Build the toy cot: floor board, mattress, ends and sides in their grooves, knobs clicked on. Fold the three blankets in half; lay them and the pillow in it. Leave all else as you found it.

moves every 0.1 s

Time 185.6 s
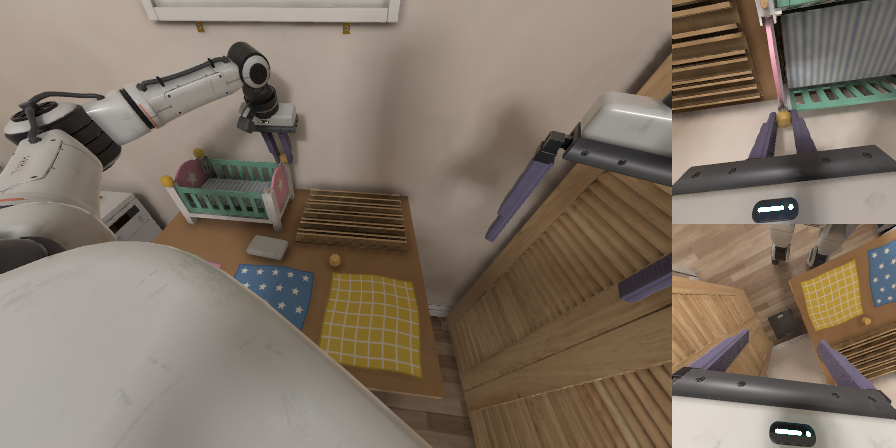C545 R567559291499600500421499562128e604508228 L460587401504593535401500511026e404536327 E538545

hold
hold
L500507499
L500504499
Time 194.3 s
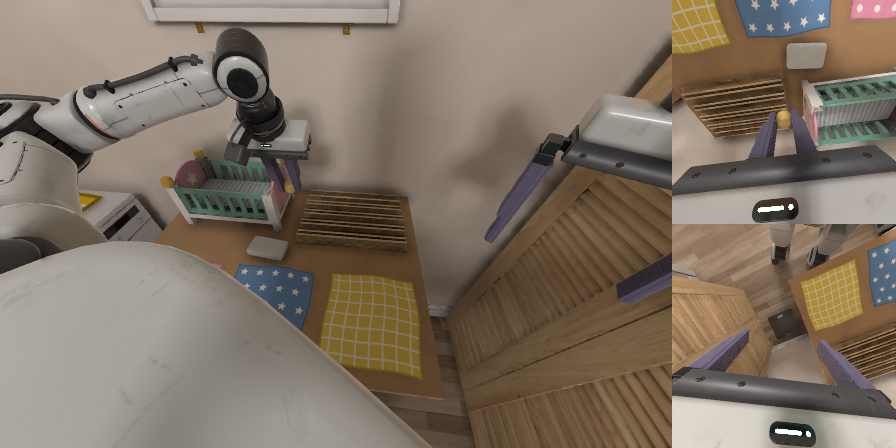C545 R567559291499600500421499562128e604508227 L473579356504594534401500511026e397535320 E538545

L475502513
L475505511
L477507509
L480508508
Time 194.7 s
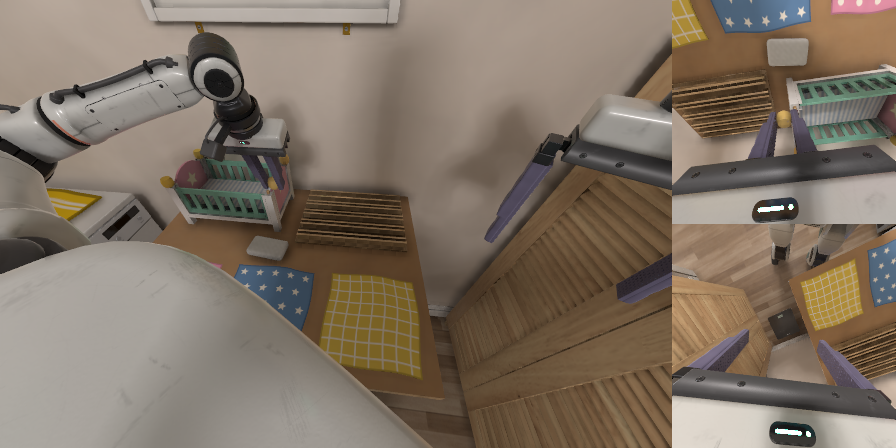C545 R567559291499600500421499562128e604508227 L460581362504594534401500511026e390535313 E538545

L486506506
L491504503
L495502501
L498501501
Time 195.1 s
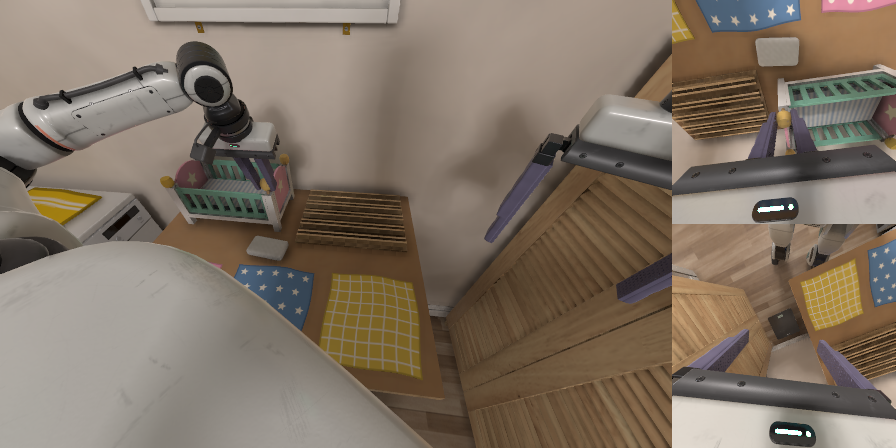C545 R567559291499600500421499562128e604508227 L456583364504594534401500511026e387536309 E538545

hold
L500500500
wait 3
L501500500
L502501499
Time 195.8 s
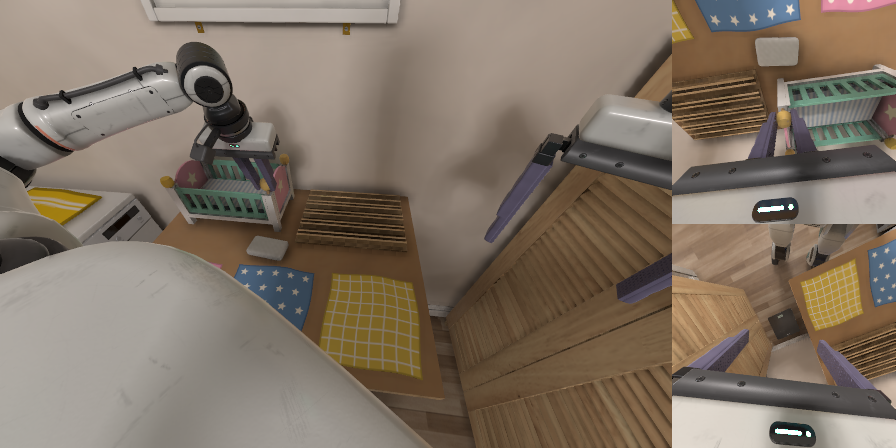C545 R567559291499600500421499562128e604508227 L456583364504594534401500511026e387536309 E538545

L501502499
L500503500
L500504500
L500504500
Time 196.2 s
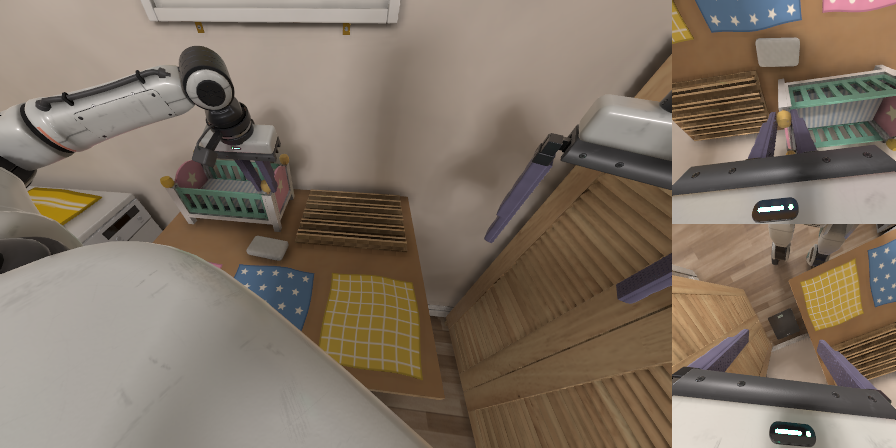C545 R567559291499600500421499562128e604508227 L456585363503594534401500511026e387536309 E538545

L500503500
L500503500
L500503500
L500503500
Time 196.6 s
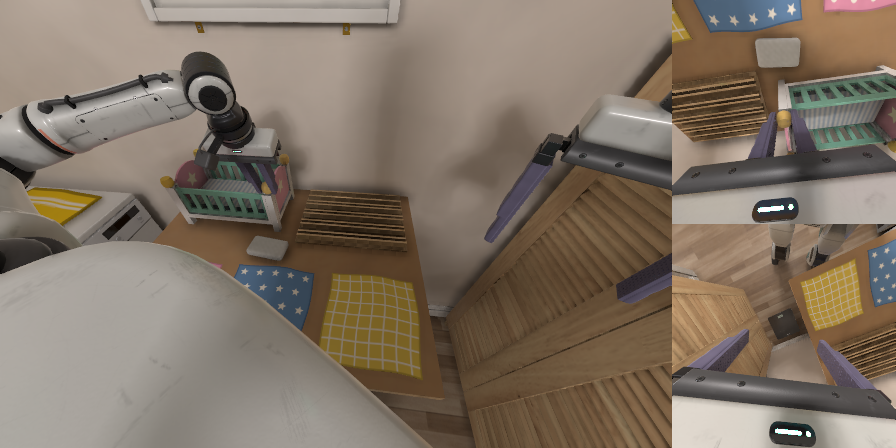C545 R567559291499600500421499562128e604508227 L456586364503594534401500511026e387536309 E538545

L500504500
L500504500
hold
hold
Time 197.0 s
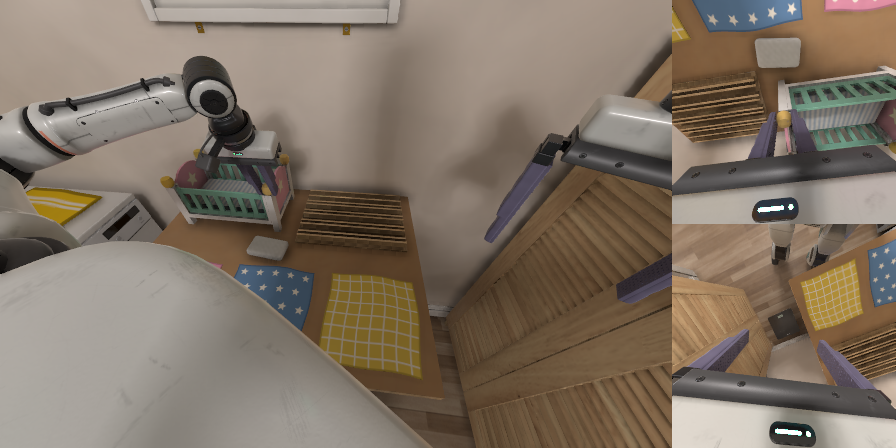C545 R567559291499600500421499562128e604508227 L456587364504594534401500511026e387536309 E538545

L500503500
L500505500
L500507500
L500508500
L500510500e499503500
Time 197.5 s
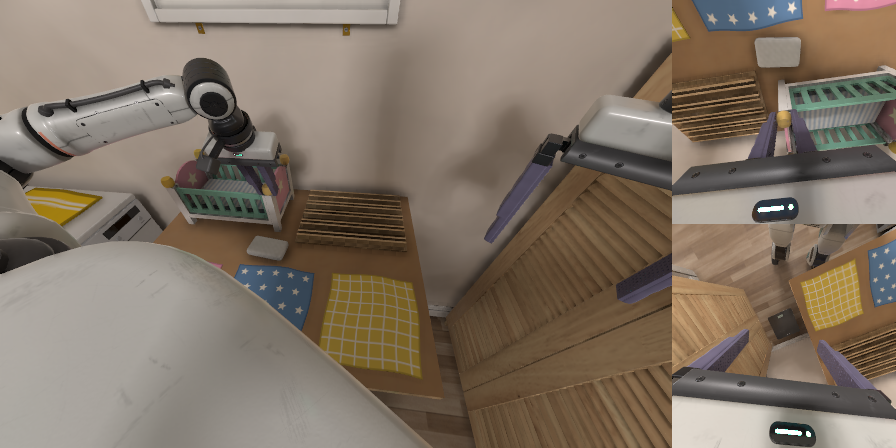C545 R567559291499600500421499562128e604508228 L456587364504594535401500511026e386536309 E538545

Le499503500
L500510500
hold
hold
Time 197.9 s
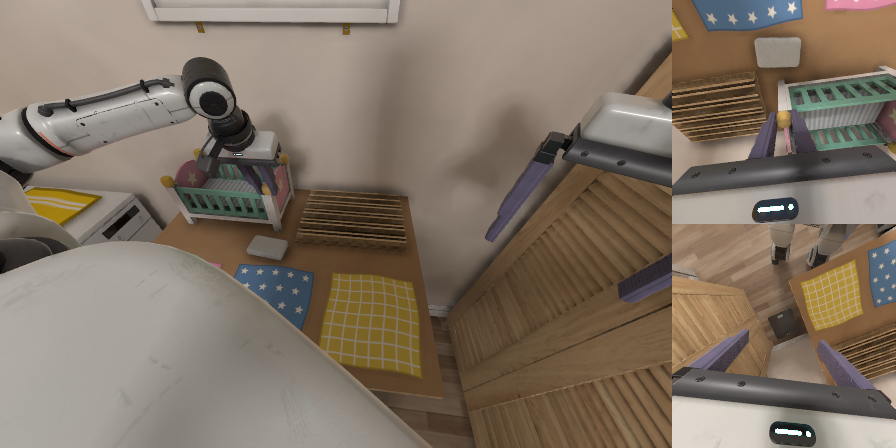C545 R567559291499600500421499562128e604508228 L456587364504593535401500511026e386536309 E538545

L501507500
L501504500
L501502500
L500500500
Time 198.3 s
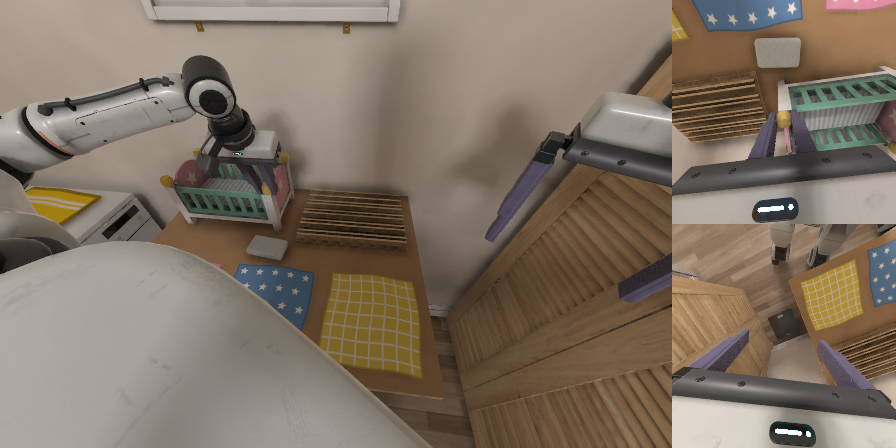C545 R567559291499600500421500562128e604508227 L456587364503594535401500511026e387536309 E538545

L501499500
hold
hold
L500499500500500499516
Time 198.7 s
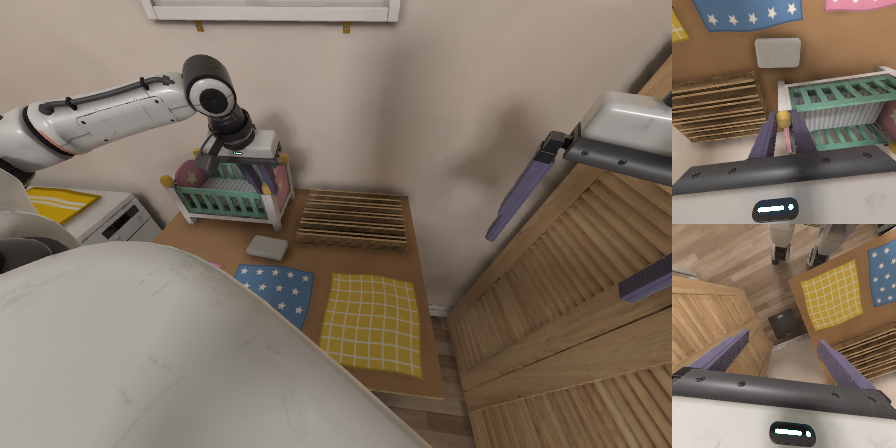C545 R567559291499600500421500562128e604507227 L456587364504594534401500511026e387536309 E538545

hold
L500499499
hold
hold
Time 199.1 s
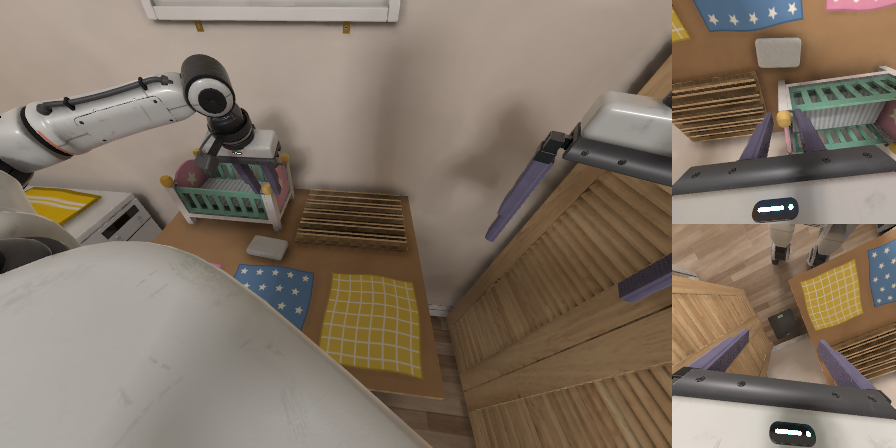C545 R567559291499600500421499562128e604507227 L456586363504594534401500511042e386536309 E538545

hold
hold
hold
L500495499
L499488497500500501503
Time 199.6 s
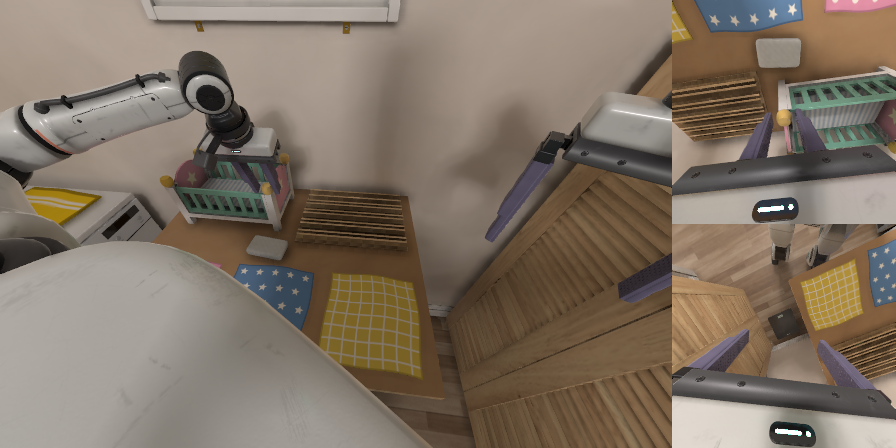C545 R567559291499600500421500562128e604508227 L456585363504594534401500511042e386536309 E538545

L500481495
L500478494499501500500
L501484492498506500500
L503491492498511501500
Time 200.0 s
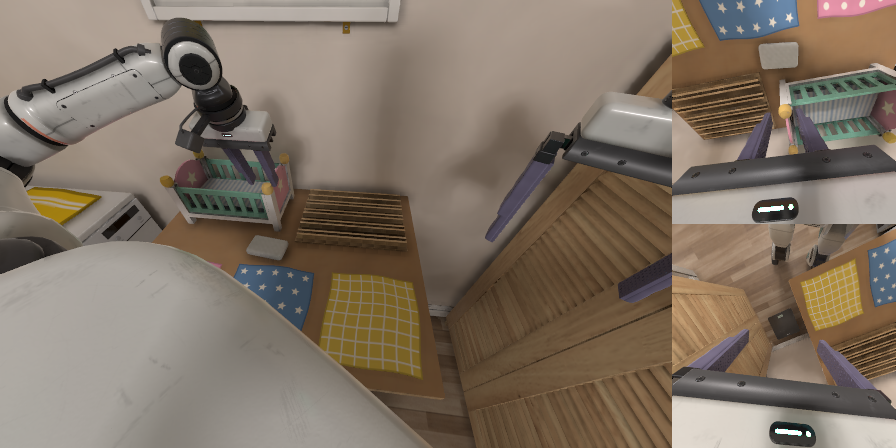C545 R567559291499600500421499562128e604508227 L456577361505594533401500515045e387535309 E538545

L506495491497514502500
L510496491496516502500
L514497491496516502500
L517498491496516502500
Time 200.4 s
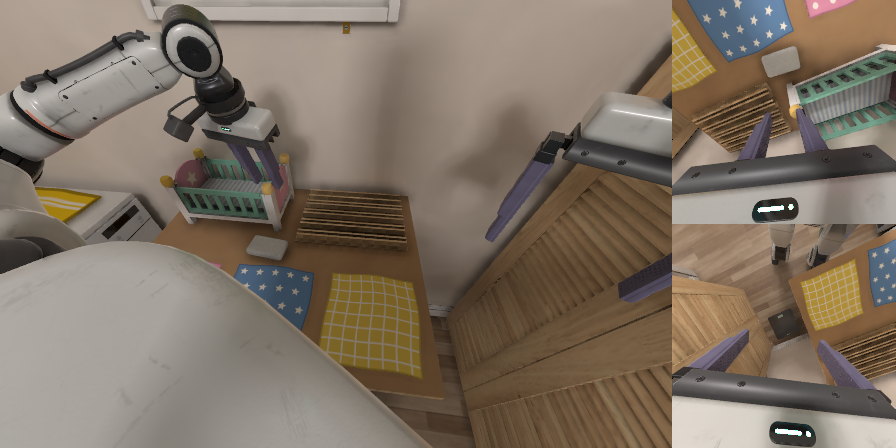C545 R567559291499600500421500562128e604508227 L461575356510596526408498540045e389535311 E538545

L518498491496516502500
L519499491496516502500
L519499491496516502500
L519500490497516502500
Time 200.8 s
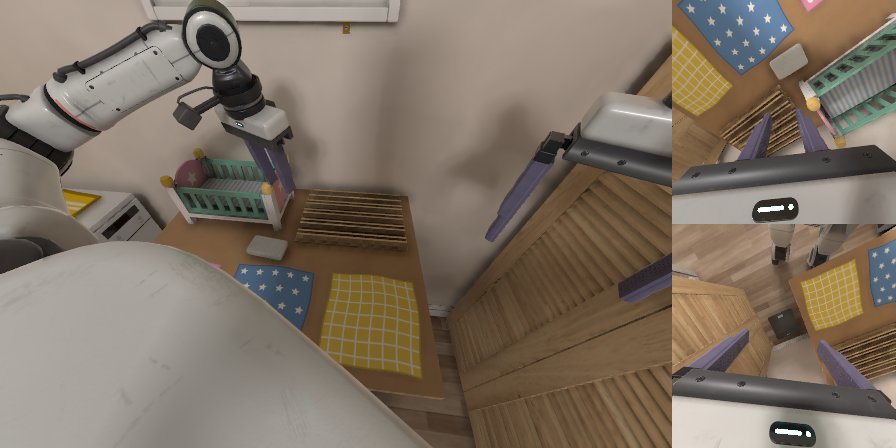C545 R567559291499600500421500562128e604507227 L469575353512598518419499559045e394535318 E538545

L518500490497516502500
L516500490497516502500e512496509
L515500490498516501500e511495508
L514500491499516501500e510496507
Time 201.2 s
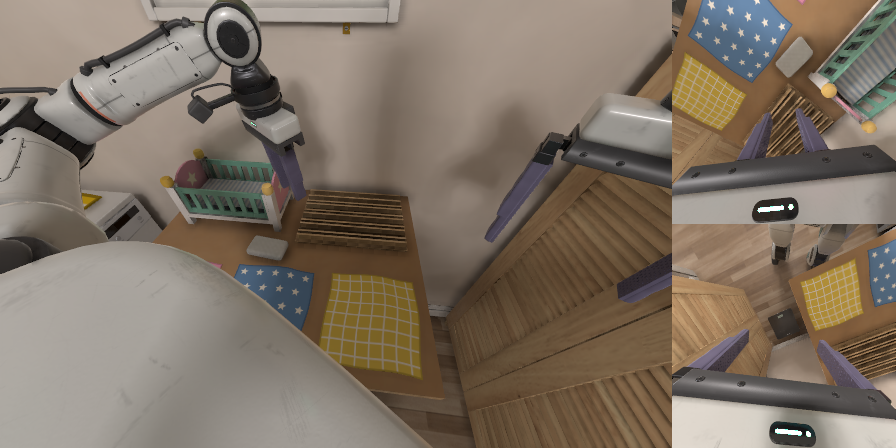C545 R567559291499600500421500562128e604508227 L476575348512599511436499577045e399534322 E538545

L514501490500517502500e510498508
L514500490500517502500
L514501490500516502500
L514501490500516502500
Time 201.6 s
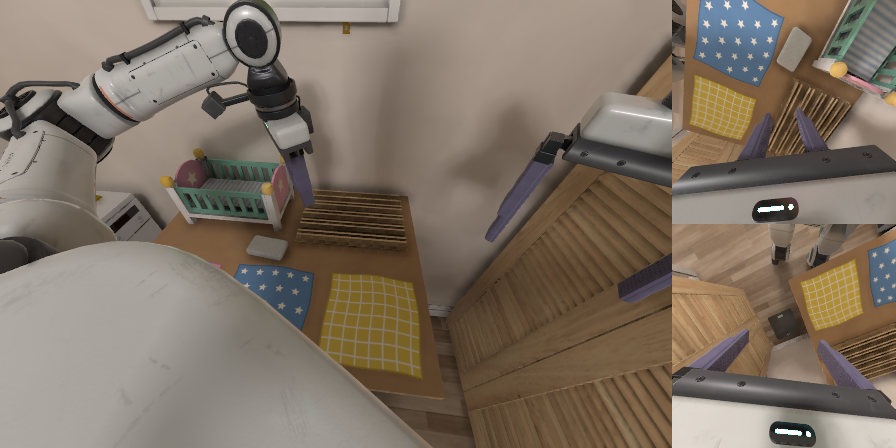C545 R567559291499600500421500562128e604508227 L483575343511599508461497592045e404533326 E538545

L514501490500517502500
L514501490500516502500
L514501490500516502500
L514501489500517502500
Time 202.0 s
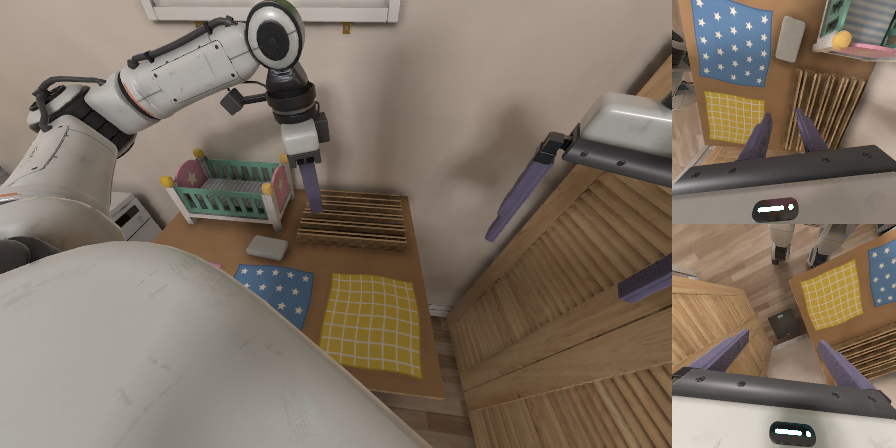C545 R567559291499600500421500562128e604508227 L488576339510599505482497598045e411532330 E538545

L514502489500516502500
L514502490500516502500
L514502490499516503500
L514502489499516502500
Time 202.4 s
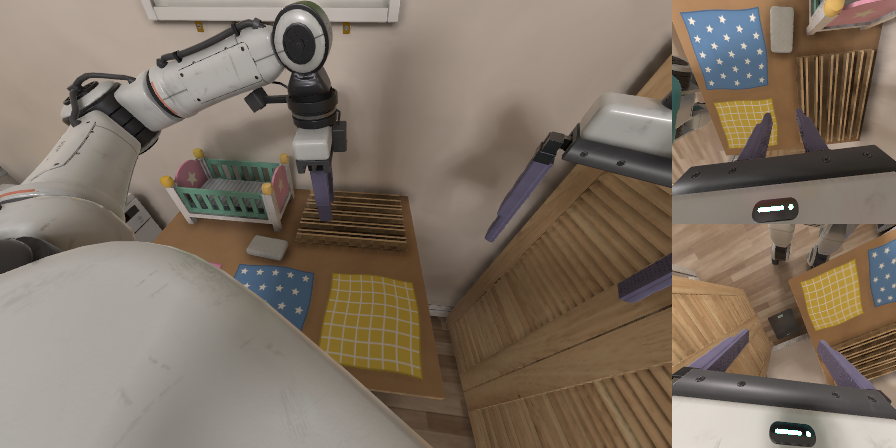C545 R567559291499600500421500562128e604508227 L495576335507600503507497600045e418532334 E538545

L513503489500517502500
L513503489500517502500
L514503489500516502500
L514503488500516502500
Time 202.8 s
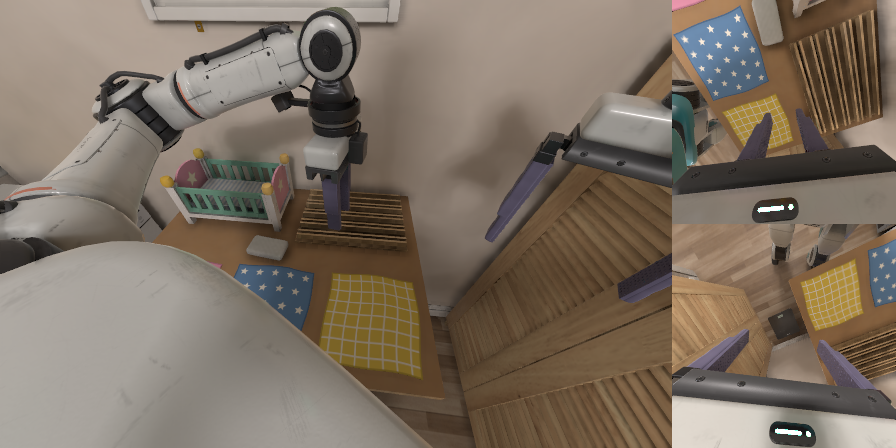C545 R567559291499600500421500562128e604508227 L501578329504600501535498594045e426532337 E538545

L514504488500516502500e517498505
L513504489500516502500e518497504
L512504490500514502500e517497503
L510503491500512501500e514499502
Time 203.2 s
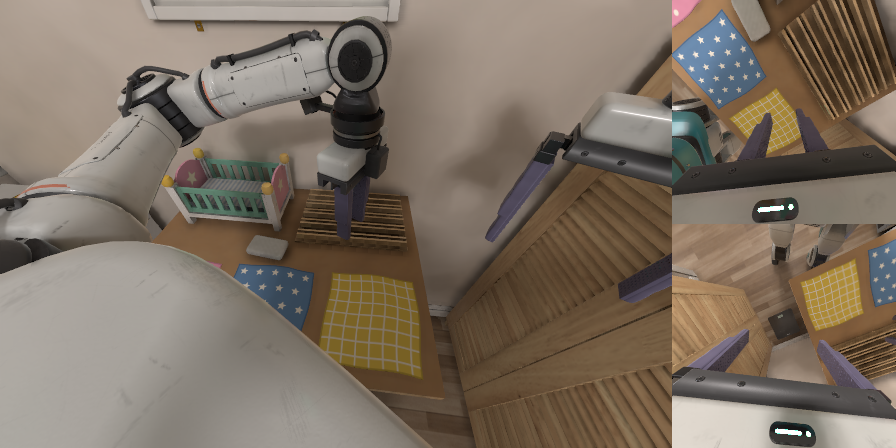C545 R567559291499600500421500562128e604507227 L507579324501600500556499583045e434531338 E538545

L507501494500509501500
L505501496500506501500
hold
hold
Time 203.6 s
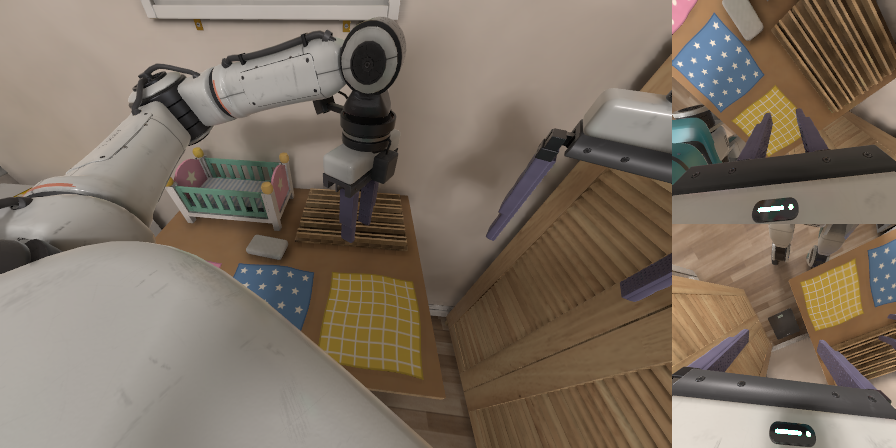C545 R567558291499600500421499562128e604507227 L509579323499600500562500579045e438531339 E538545

hold
hold
B495500493
B487500481
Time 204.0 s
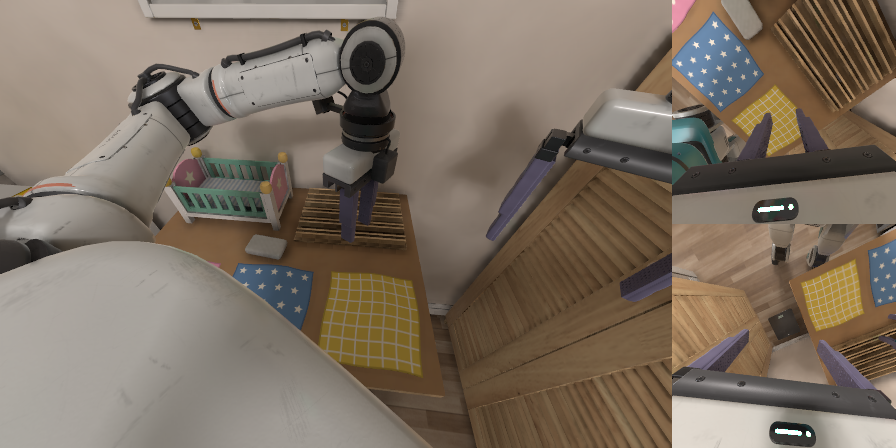C546 R567558291499600500421500562128e604507228 L509579323500600500562500579045e437530339 E538545

B478501467
R500499497 L500499498 B470501455
B462502445
L501500499 B457502437
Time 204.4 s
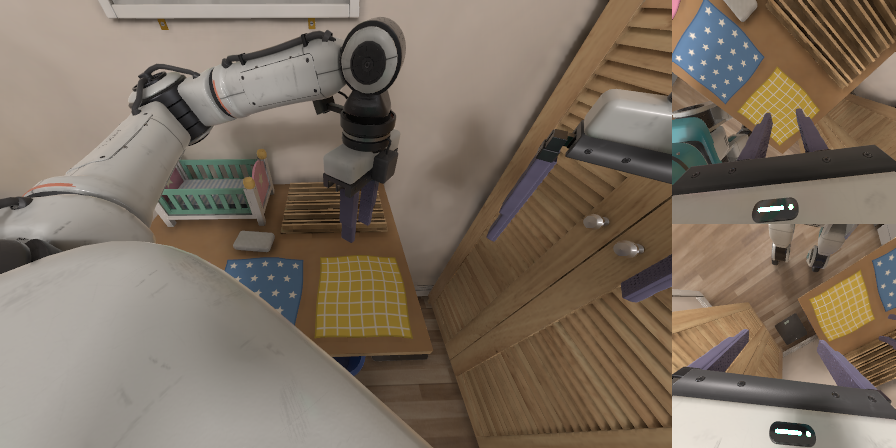C545 R567558290499600500421499562128e605507231 L509579323499600500562500579045e436531339 E538545

L500499499500501499500 B453503430
B451503427
L500500500500500500500 B450504426
B451504428
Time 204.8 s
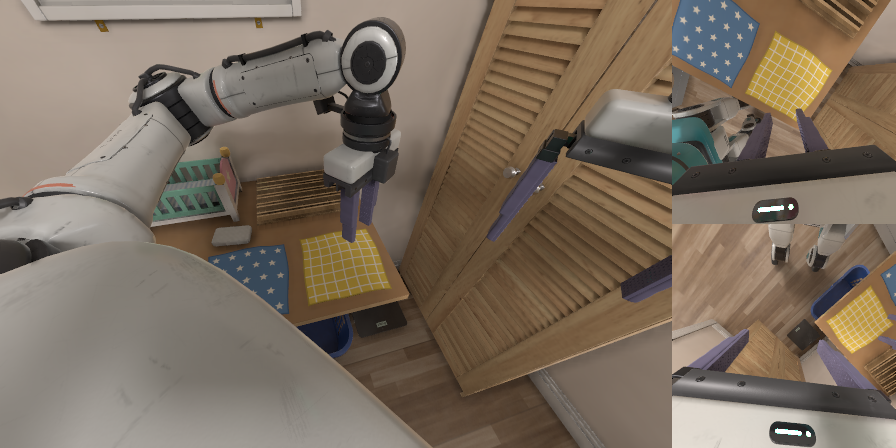C545 R567558290499600500421499562128e605507232 L509579323500600500562500578045e436531340 E538545

R500500500 B455503432
L499500500 B460502439
B465502448
B472501459
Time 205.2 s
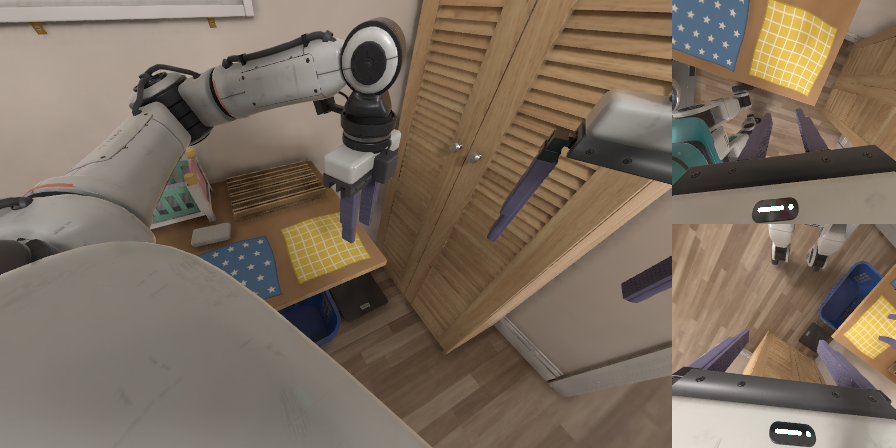C545 R567558290499600500421499562128e605507230 L509579323500600500562500578045e437531340 E538545

R499500501 L499500501 B481500472
B491500485
R500501503 L500501502 B498500498
B501500510
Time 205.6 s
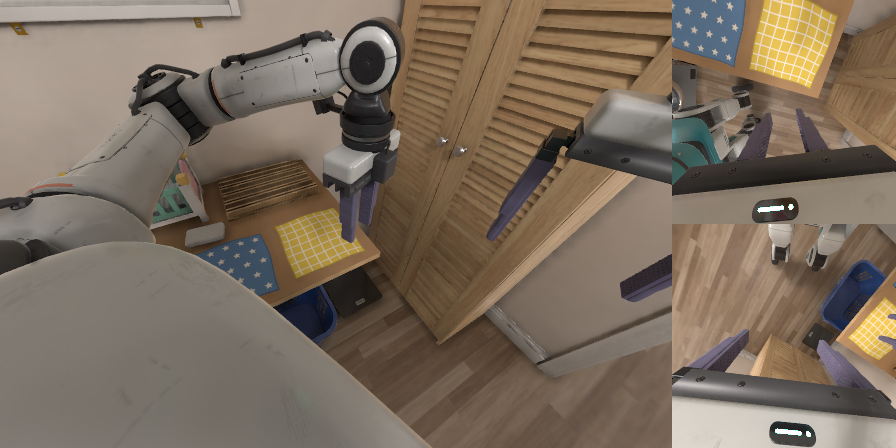C545 R567558291499600500421499562128e604507226 L509579323500600500562500578045e438531339 E538545

B500500520
B500500530
L499500500 B499500539
R499500501 B499500548
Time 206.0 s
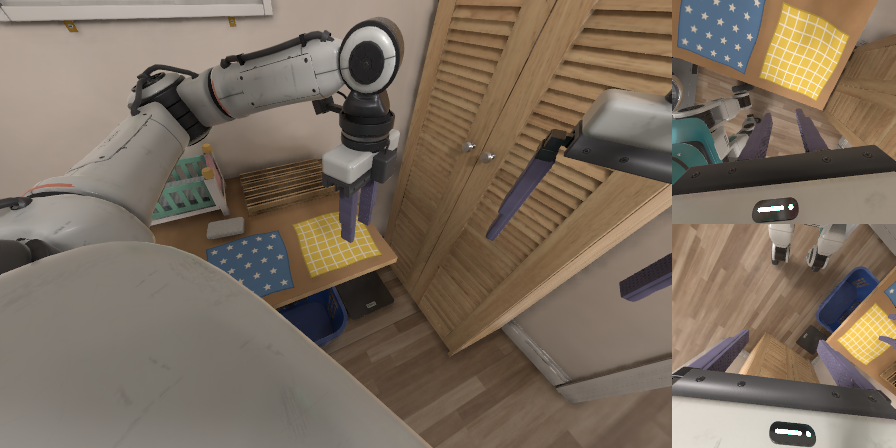C545 R567558291499600500421499562128e604507225 L509579323500600500562500578045e440531340 E538545

L499500500 B500500555
B500500562
L499500500500499500500 B500500568
B500500573
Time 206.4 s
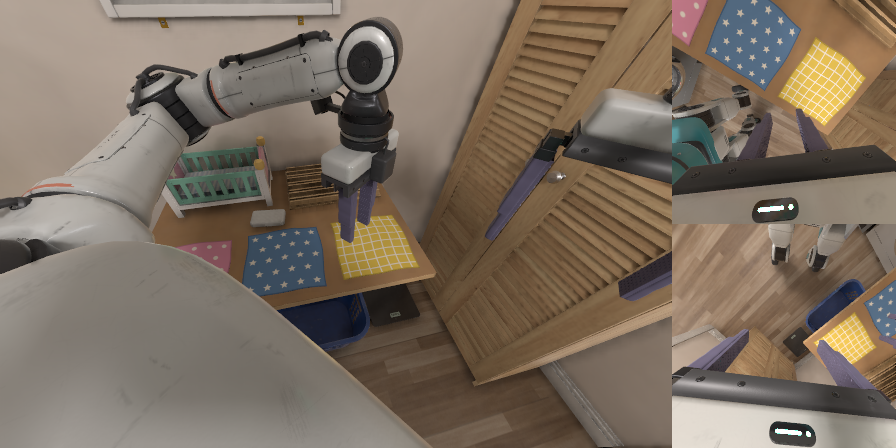C545 R566558291499600500421500562128e603507227 L508579323500600500562500579045e437531339 E538545

B500500576
B500500578
L500500500 B500500579
B500500579
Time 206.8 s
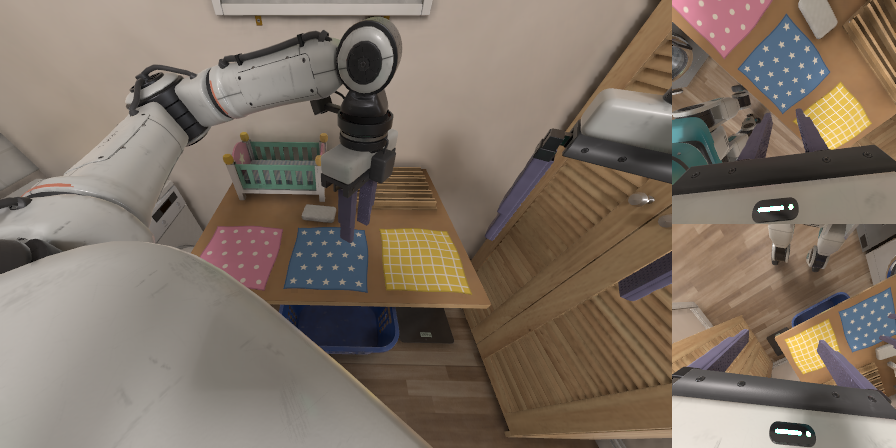C545 R566558291499600500421500562128e604507224 L508579323500600500561500579045e441531340 E538545

B500500576
B500500572
R500500500 B500500568
B500500563
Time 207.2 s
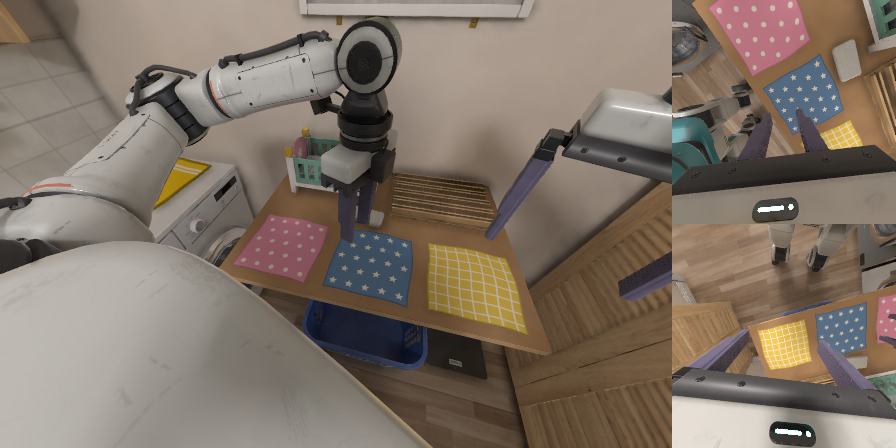C545 R566558291499600500421500562128e604507225 L508579323500600500561500579045e440531340 E538545

B500500556
B500500547
L501500500 B500500538
R501500499 B500500529
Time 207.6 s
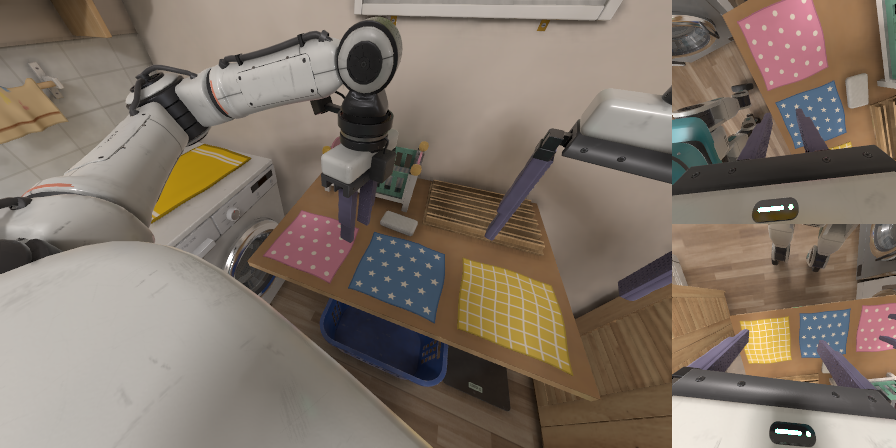C545 R566558291499600500421500562128e604507226 L508579323500600500561500579045e439531339 E538545

B500500520
B500500510
L501500499500501500500 B506500508
B518500518
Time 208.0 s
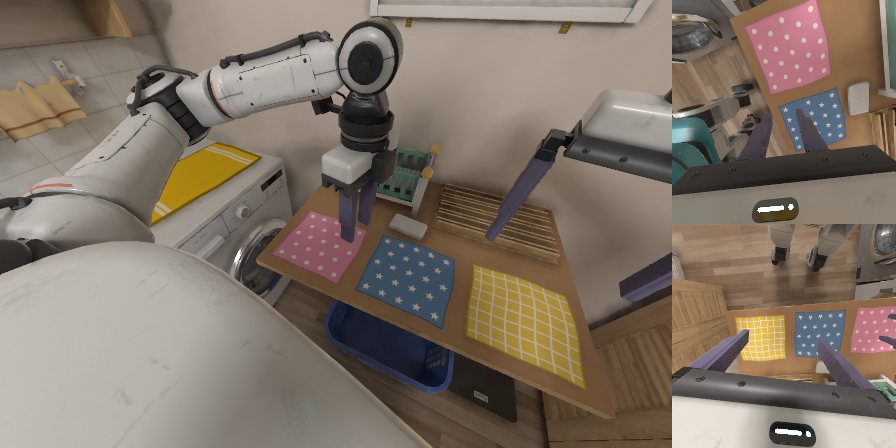C545 R567558291499600500421499562128e603507227 L509579323500600500562500578045e438531339 E538545

B534501535
B546502549
L500501503 B553503556
L499500501 B553503556
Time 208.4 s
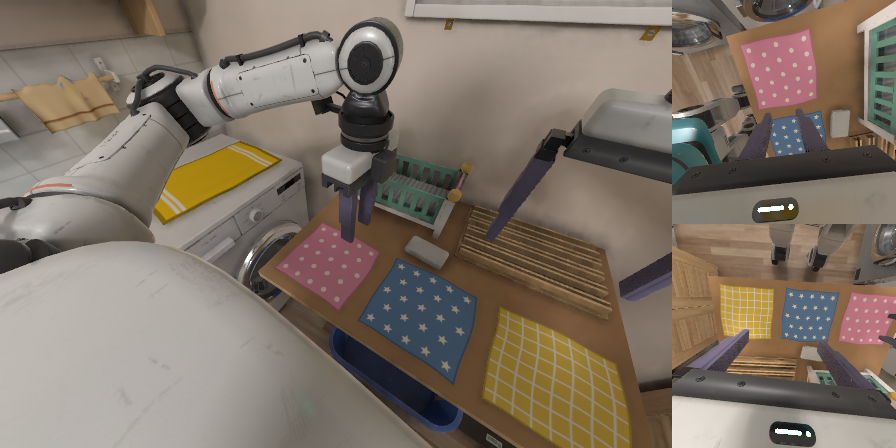C545 R567558291499600500421499562128e602507222 L508579323500600500562500578045e438531338 E538545

R499500500 L499500500500499500500 B548502551
B538501540
B523501525
hold
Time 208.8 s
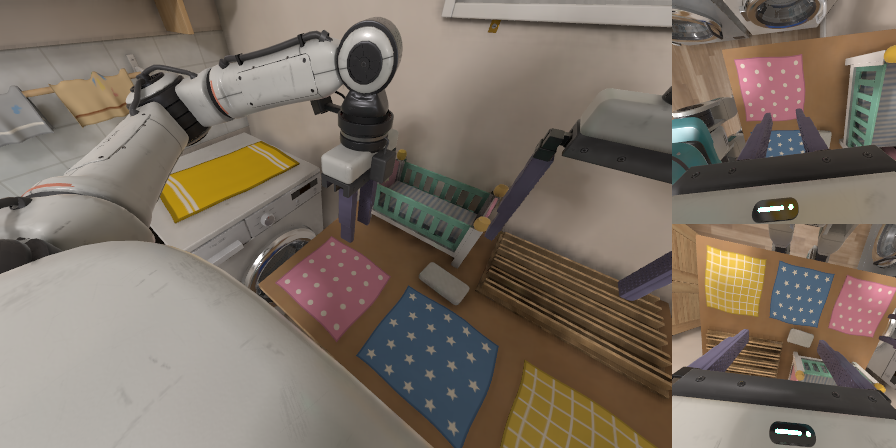C546 R566559291499600499421500562128e603507226 L508580323500600500561500579045e437531338 E538545

R499498497 L500498497
R500498497 L500498498
hold
hold
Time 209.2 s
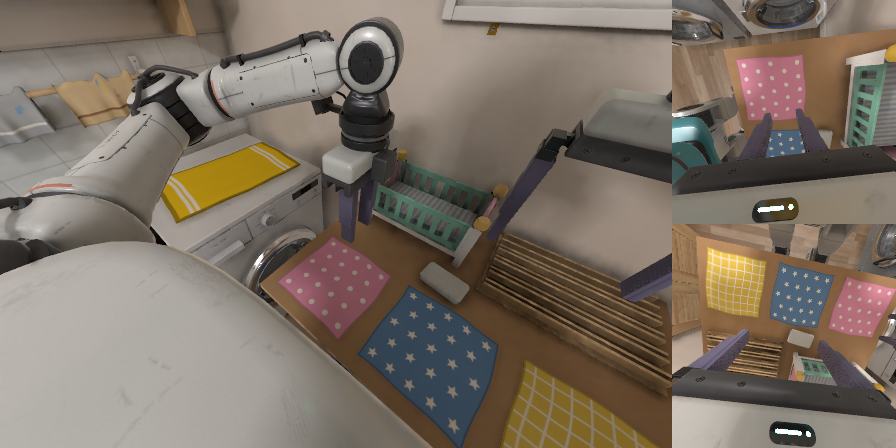C545 R567558291499600500421499562128e604507227 L509579323500600500561500579045e438531339 E538545

L500500500500501500500
hold
hold
hold
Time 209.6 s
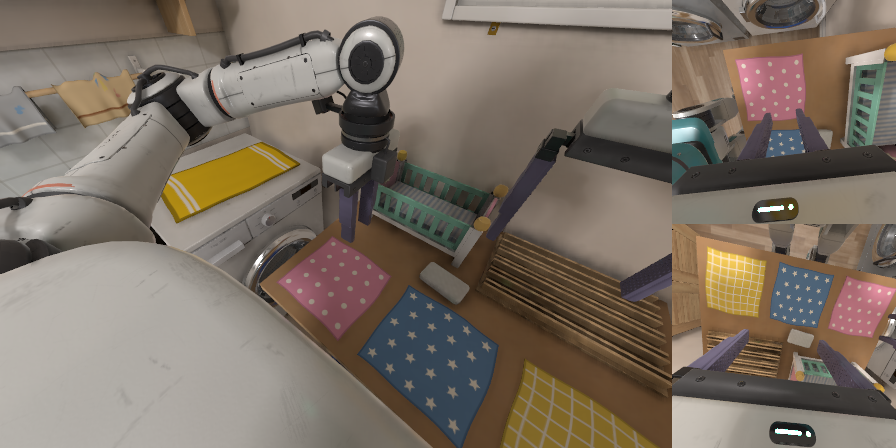C545 R567558291499600500421499562128e604507227 L509579323500600500562500578045e438531339 E538545

E496501
E476504
E445509
E412515
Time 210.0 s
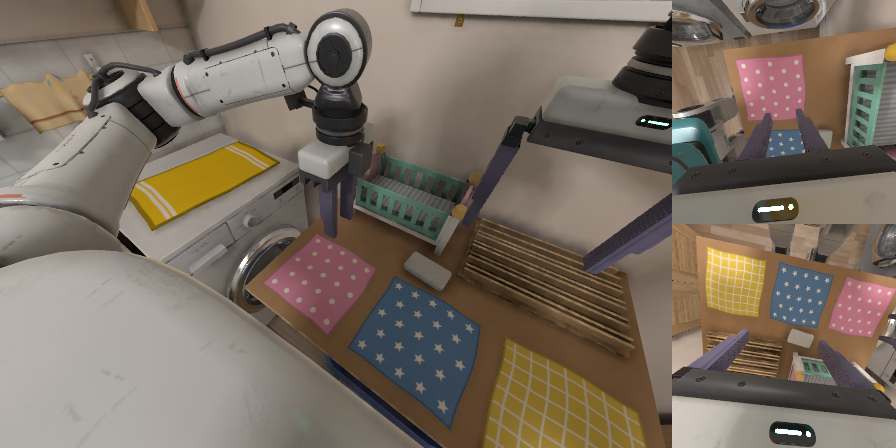C547 R558558300499600500414499550128e603507242 L496579324500600500551500586045e423530330 E530547

E391519
E387520
E404517
E436511
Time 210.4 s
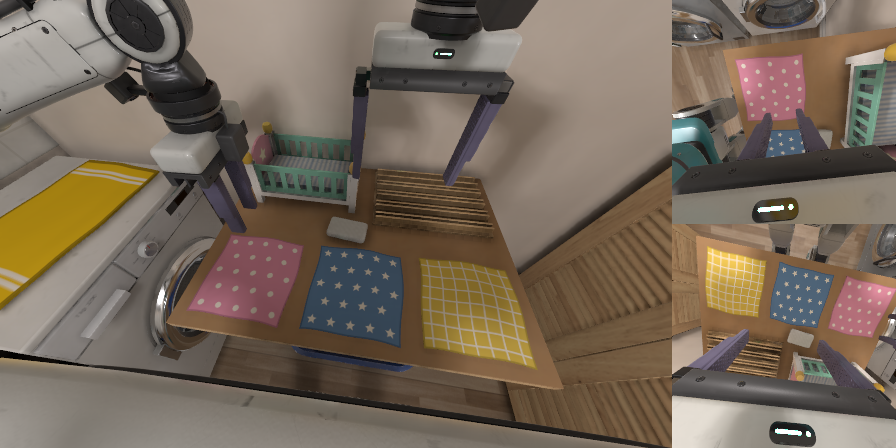C551 R521556319499600500400499507128e587505287 L455577313500600500508500600045e387529287 E504551

hold
hold
hold
hold
hold
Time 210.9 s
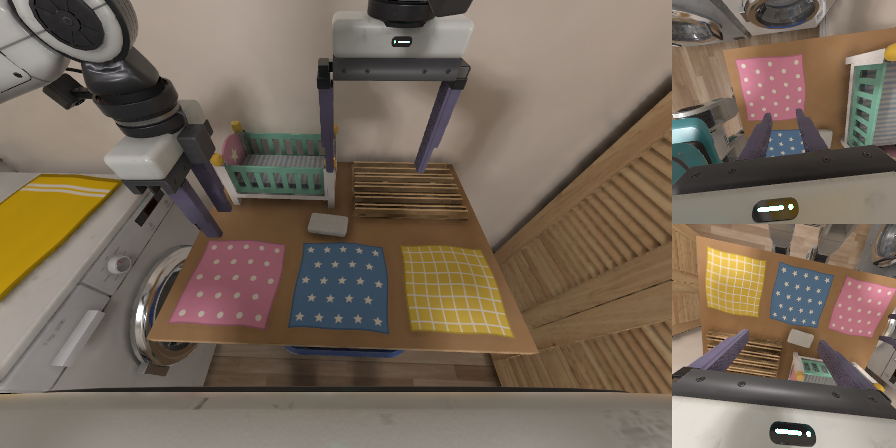C552 R514556321499600500400499500128e582505294 L449577310500600500500500600045e383528279 E500552

hold
R501500500500502500500 L502501499
R502500499500505500493 L504502499
R503501498500508500500 L507503498500501500500
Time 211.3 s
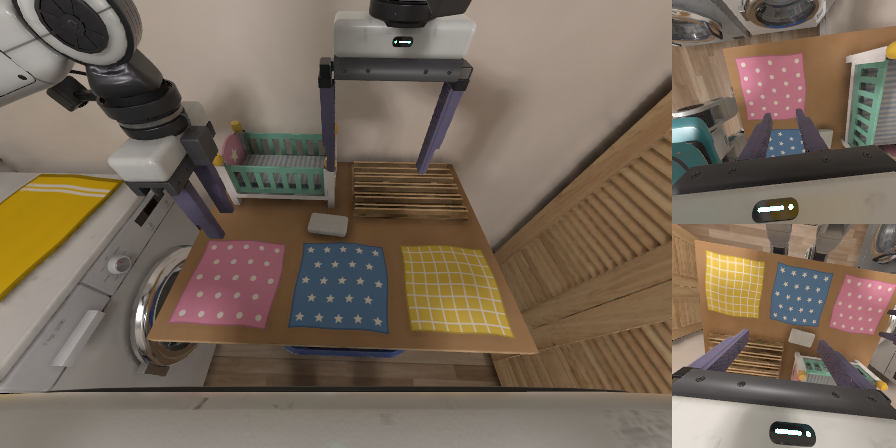C552 R515556320499600500400499505128e583505294 L450577310500600500500500600045e383529279 E500552

R504501497500510500487 L510504496
R505502496500513500500 L513506495500501500500
R506503496500516500493 L515507495500502500500
R506505496500517500500 L515508496
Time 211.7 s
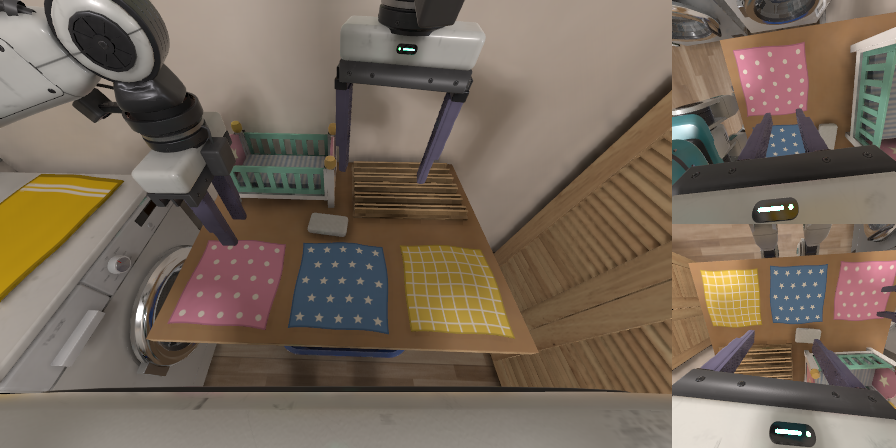C552 R517557319500600500403500526108e585505292 L456580308500600500503500600045e386529282 E500552

R505506495500516500493 L514509496500501500500
R505507494500516500500 L514509496500501500500
R505508494500517500493 L514509496500502500500
R505509494500516500500 L513509496
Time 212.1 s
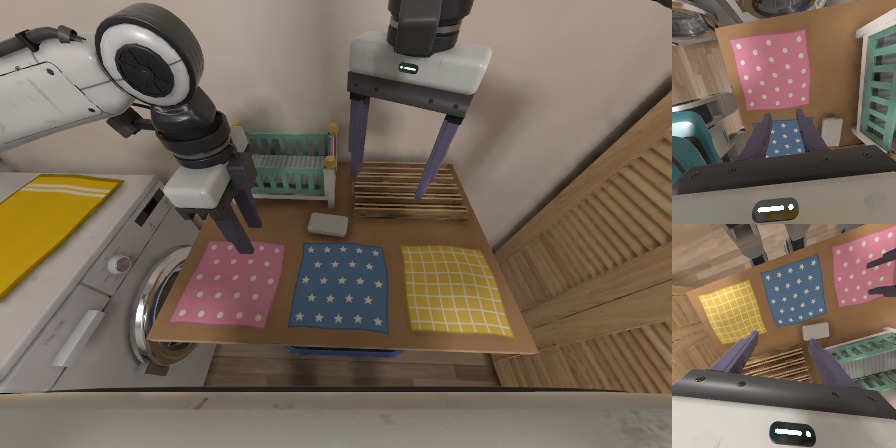C552 R519561316500600500413499550094e589505291 L462584306500600500505500600045e390531286 E500552

R505510494500516500494 L513510497500501500500
R504511494499516500500e506498496 L513510497
R504512494499516500493 L513510497
R504512493500517500500 L513511497500501499500
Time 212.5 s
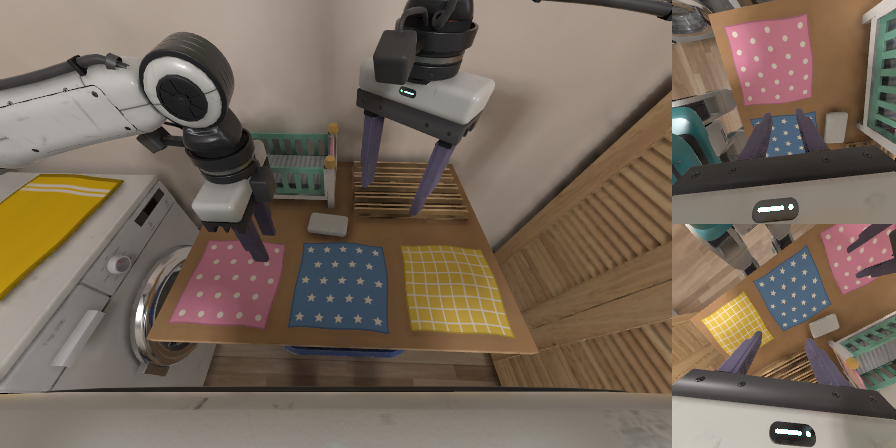C552 R521565314500600500428500570081e592504290 L467588305500600500505500600045e395532289 E500552

R503513493500517500493 L513511497
R503514493500516500500 L514512497
R502515493500516500493 L514512497
R502515493500516500500 L514512497
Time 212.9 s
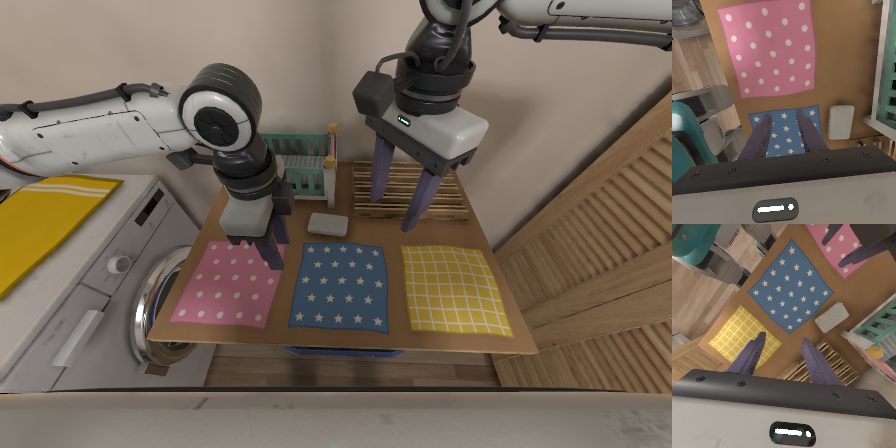C552 R522572311500600500448500585067e594506289 L473594303500600500506500600045e399535292 E500552

R502516493500516500494 L513513497500500500500
R502516492500516500500 L512514498
R501517492500516500496 L512514498e510503505
R501520492500515500500 L510514498
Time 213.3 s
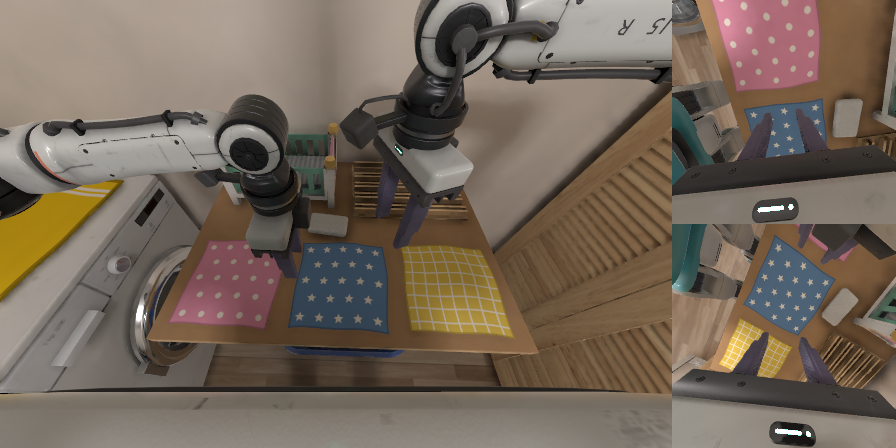C552 R523580307500600500470500596057e595507289 L479600302500600500506500600045e404538295 E500552

R501523490500514500496 L508514499
R500529489500513500500 L506514499
R500534488500512500496e501508503 L505514499
R500537488500512500500 L503515499
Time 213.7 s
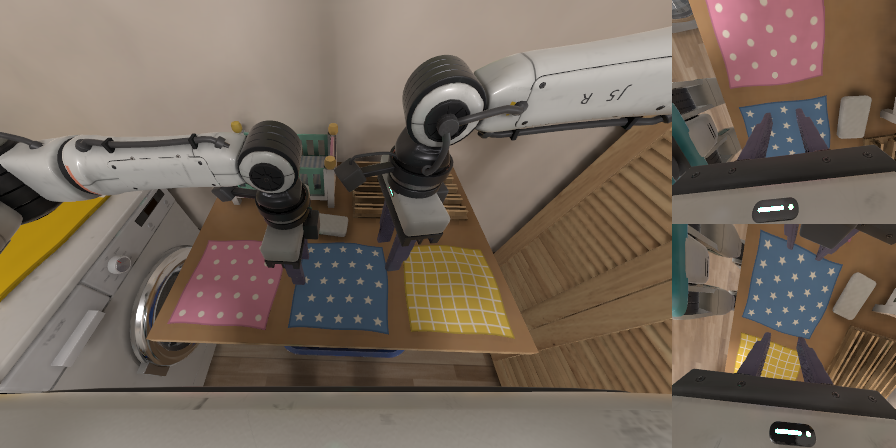C552 R523593302501600500490500600049e596511290 L481606302500600500506500600045e406541296 E500552

R500538490500512501497 L501516500
R499538493500511501500 L500516501
R500537496500509500500 L500516500
R500532498500505500500 L500515500
